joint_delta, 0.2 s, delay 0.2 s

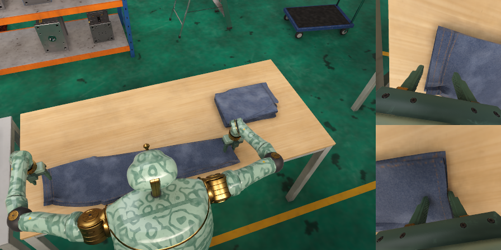R joints 41 79 -45 94 -121 91 -16, 420 -492 15, 1 10 -99, 0 -99 -10, 44. L joints 72 66 -61 74 119 -109 41, 510 498 72, 0 -9 -100, 1 -100 9, 66. Torso joints 285. Base. Camera -382 64 1437, 58 -22 -79, -32 -95 2

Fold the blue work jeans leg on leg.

R498494503490523500489488 L501499500499500499500500 B500500500
